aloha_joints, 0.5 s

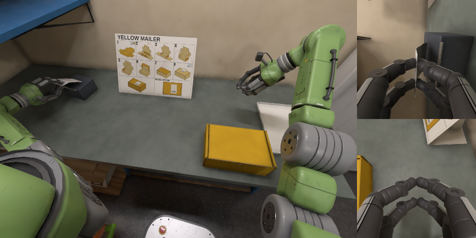R joints 7 41 70 6 93 -141 61, 649 -119 979, 11 57 -81, 99 0 13, 0, tips 18 -7 146, 18 6 146, -18 7 146, -18 -6 146. L joints 69 44 22 34 104 -92 -49, 540 727 925, 98 -10 -19, -19 2 -98, 0, tips 19 5 145, 18 -6 146, -18 -7 145, -18 4 146. Torso joints 523. Base. Head 14 50. Camera 109 21 1366, 62 15 -77, 24 -97 0
[1.204, 0.771, 0.391, 0.593, 1.811, -1.612, -0.857, 0.00, 0.019, 0.005, 0.145, 0.018, -0.006, 0.146, -0.018, -0.007, 0.145, -0.018, 0.004, 0.146, 0.124, 0.715, 1.226, 0.106, 1.623, -2.462, 1.067, 0.00, 0.018, -0.007, 0.146, 0.018, 0.006, 0.146, -0.018, 0.007, 0.146, -0.018, -0.006, 0.146, 0.523, 0.000, 0.000, 0.000, 0.243, 0.871]

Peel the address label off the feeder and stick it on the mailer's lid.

[1.232, 0.761, 0.508, 0.632, 1.773, -1.725, -0.663, 0.00, 0.019, -0.008, 0.138, 0.018, 0.016, 0.134, -0.018, 0.015, 0.134, -0.018, -0.020, 0.133, 0.123, 0.716, 1.224, 0.106, 1.622, -2.461, 1.066, 0.00, 0.018, -0.004, 0.145, 0.018, 0.003, 0.145, -0.018, 0.004, 0.145, -0.018, -0.002, 0.144, 0.523, 0.000, 0.000, 0.000, 0.241, 0.870]
